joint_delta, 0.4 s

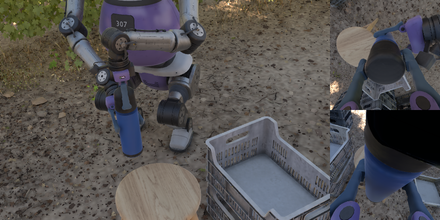R joints 59 -16 -89 40 -163 13 -131, 609 250 615, 59 69 -42, 76 -65 0, 74. L joints 64 24 -45 69 54 -109 157, 609 249 724, 0 0 -100, -79 -62 0, 76. Torso joints 23. Camera 1499 849 1414, -73 -37 -58, -41 91 -7

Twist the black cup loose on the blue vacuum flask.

R500500500500501500500526 L501500501502501499501490
